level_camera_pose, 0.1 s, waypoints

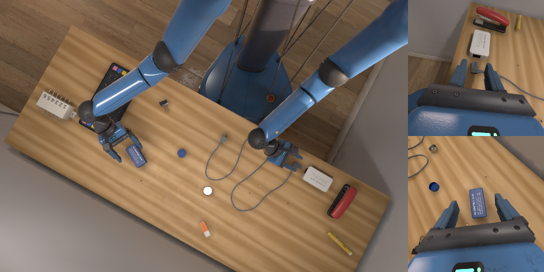R -282 1074 -1, 38 72 -58, -83 0 -55, 82. L 355 1099 -44, 74 55 -39, -47 0 -88, 42. Base. Camera 1960, 0 100 5, 100 0 0
R429769250538572442417500445082 L589775239574555461453500412042 B500500500

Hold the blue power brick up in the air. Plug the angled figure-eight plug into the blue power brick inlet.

R432777246539571442417500444065 L590781238575554463457497410031
